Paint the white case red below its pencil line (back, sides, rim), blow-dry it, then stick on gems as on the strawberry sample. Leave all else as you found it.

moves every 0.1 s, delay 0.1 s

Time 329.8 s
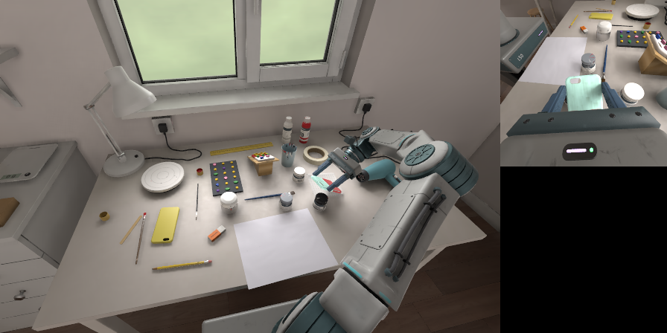C543 R563645388424556465458500591069e592576330 E489542

R500500500500504500500
R500500499500504500500
R501500499500504500500
R500499499500504500500
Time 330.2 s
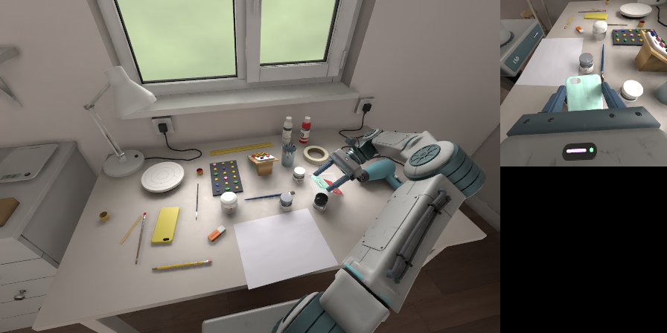C543 R563645388423556470464500593069e593574328 E489542

R500499500500504500500
R500500500500504500500
R501500499500504500500
R501500499500504500500
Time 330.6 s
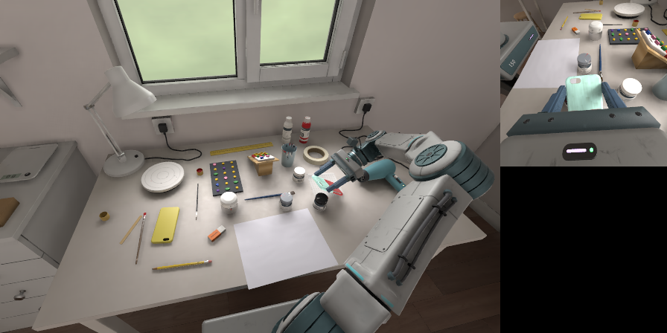C543 R563645388421556475470500595069e594572326 E489542

R500500500500504500500
R500500500500504500500
R501500500500504499500
R501499499501504499500
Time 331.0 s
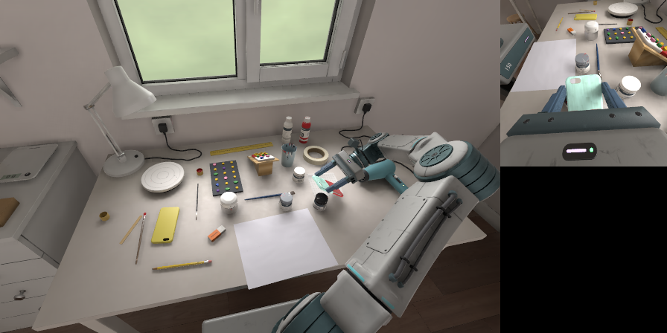C543 R564645388420555479475500597069e594571324 E489542

R500500499500503500500
R500500500500503500500
R501500500500503500500
R501499499500504500500
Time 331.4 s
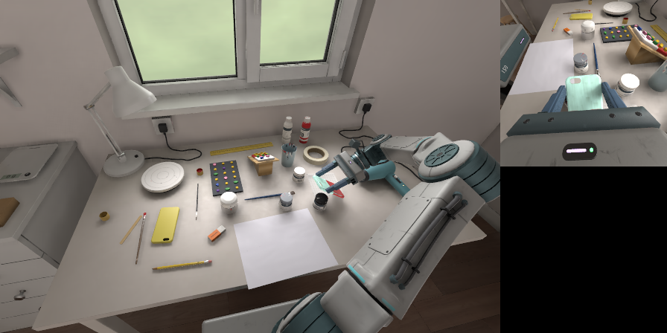C543 R564645388419556483480500598069e595570322 E489542

R501500499500504500500
R500500500500503500500
R500500500500503500500
R500500500500503500500
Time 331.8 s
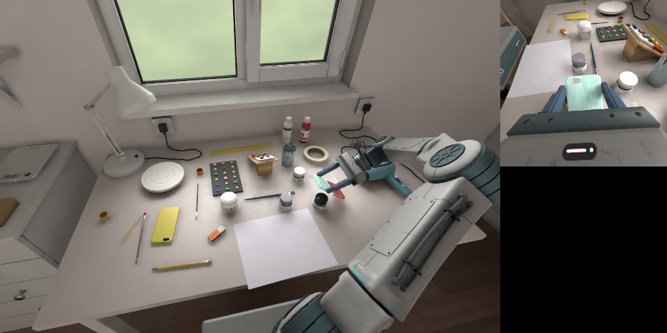C543 R564645388418556488485500599069e595568320 E489542

R501500499500503500500
R501500500500502500500
R501500500500502500500
R500500500500503500500
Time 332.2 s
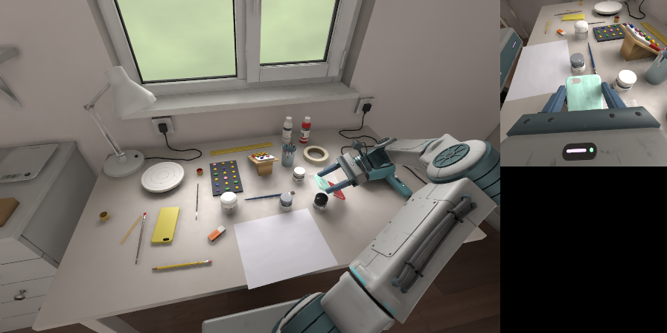C543 R565645387418556491489500599069e596567319 E489542

hold
R500499499500502500500
R501500500500502500500
R501500500500502500500
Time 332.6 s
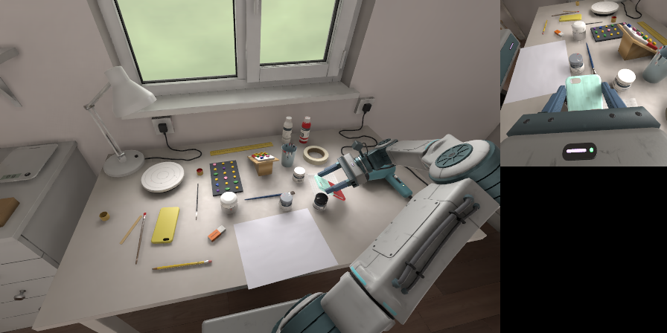C543 R565645387417556493492500600069e596567318 E489542

R501500500500502500500
hold
R500500500500501500500
R500500500500501500500
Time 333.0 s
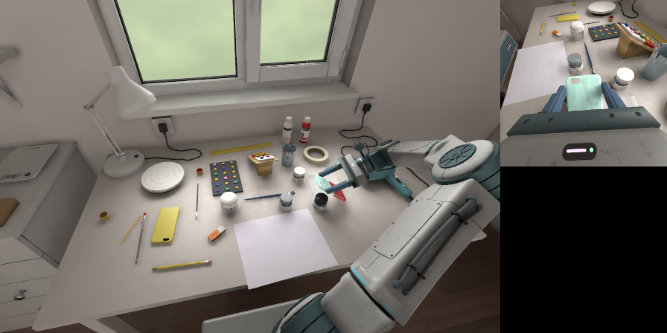C543 R565645387417556496495500600069e596566317 E489542

R500500500500502500500
hold
R500500500
hold
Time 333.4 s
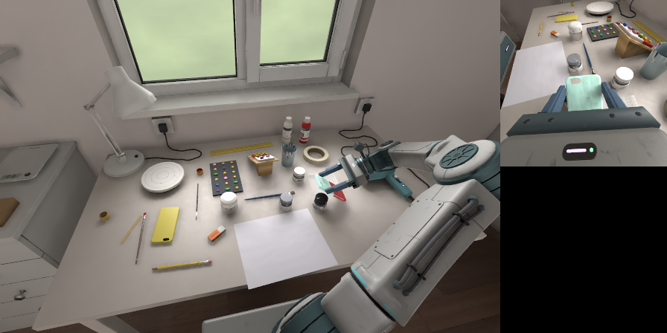C543 R565645387417556497497500600069e596565317 E489542

R500500500500501500500
hold
hold
hold
